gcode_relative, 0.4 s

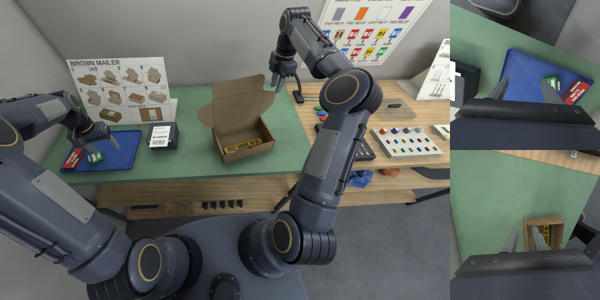R 601 -312 226, -1 0 -100, -99 -17 1, 31. L 486 398 103, 0 0 -100, -17 99 0, 69. Base. Head -9 56. Camera 44 -11 651, 55 -9 -83, -16 -99 0

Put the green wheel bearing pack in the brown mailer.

T2 G91 G1 X14.8 Y82.1 Z-30.1 A-0.1 B-0.2 C12.4 S69.3
